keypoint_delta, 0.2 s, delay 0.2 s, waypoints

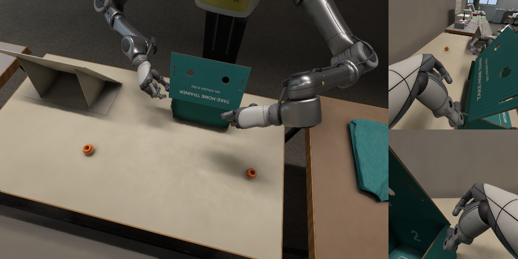R -91 641 487, 71 62 -34, -20 -29 -94, 17, tips 16 26 122, 18 72 123, 7 48 74, -11 45 66. L 158 590 376, -21 79 57, 95 2 33, 28, tips 15 -20 122, 16 -82 124, 7 -47 80, -11 -43 71. Base. Camera 797, 3 89 46, 100 -3 0

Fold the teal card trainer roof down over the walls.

R493531486515493534497514507t498492501i498510500m499500506r500499505 L424458543536519470531517494t500500500i500500500m500500500r500500499 B500500500
